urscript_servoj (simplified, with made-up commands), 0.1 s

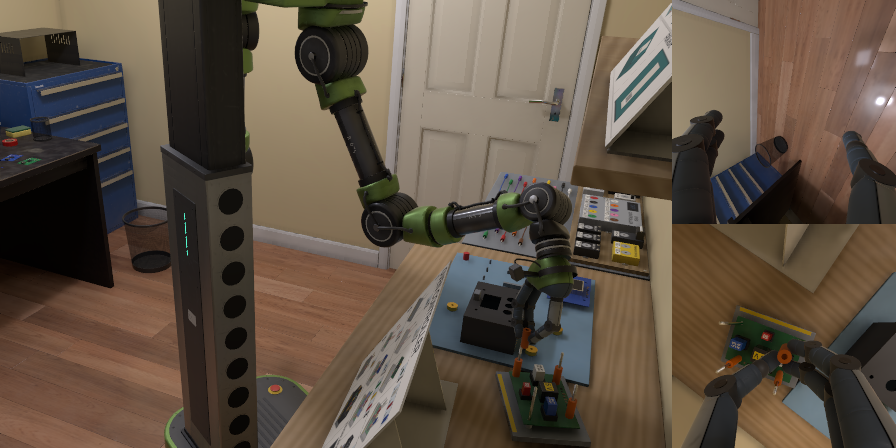R joints 74 22 95 -31 -84 -158, 145 -762 988, -24 2 -97, 28 96 -5, 2, tips 0 -11 145, 12 12 147, -12 5 145. L joints 81 -1 88 0 -83 -46, 217 647 767, 54 41 -74, -62 -40 -67, 126, tips 0 75 145, 12 -74 147, -12 -74 147. Torso joints 672. Base. Camera -723 -1295 1620, 56 72 -41, 80 -60 3
right: servoj([1.2891, 0.3823, 1.6585, -0.5481, -1.4681, -2.7632])
right: rq_move(251)
right: set_thumb([0.000, -0.011, 0.145])
right: set_index([0.012, 0.012, 0.147])
right: set_middle([-0.012, 0.005, 0.145])
left: servoj([1.4064, -0.0218, 1.5292, 0.0019, -1.4494, -0.8024])
left: rq_move(0)
left: set_thumb([0.000, 0.075, 0.145])
left: set_index([0.012, -0.074, 0.147])
left: set_middle([-0.012, -0.074, 0.147])
set_torso([0.672])
set_base([0.000, 0.000, 0.0000])

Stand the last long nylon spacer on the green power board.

right: servoj([1.3826, 0.4907, 1.4969, -0.5235, -1.3892, -2.7935])
right: rq_move(255)
right: set_thumb([0.000, -0.006, 0.143])
right: set_index([0.012, 0.005, 0.145])
set_base([0.000, 0.000, 0.0001])
